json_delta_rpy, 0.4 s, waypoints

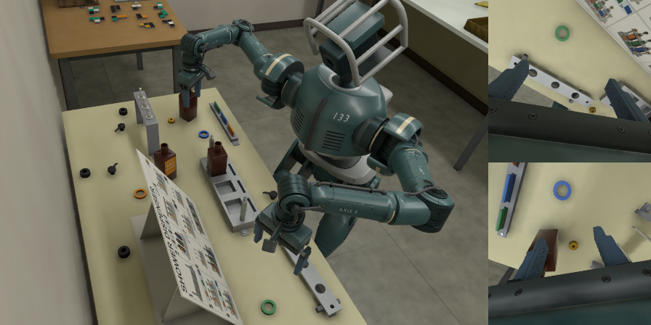R 211 -462 155, 1 1 -100, 95 30 1, 66. L 522 179 209, 0 0 -100, 0 -100 0, 110. Base. Camera 1007 422 995, -57 -44 -69, -67 73 9

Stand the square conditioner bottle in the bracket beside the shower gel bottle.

{"right": {"position": {"x": -52.0, "y": -77.4, "z": 8.4}, "rotation": {"roll": -0.6, "pitch": 0.3, "yaw": -11.7}}, "left": {"position": {"x": -0.1, "y": 0.0, "z": 0.0}}, "base": {"forward": -0.1, "left": 0.0, "turn_left": 0.0}}
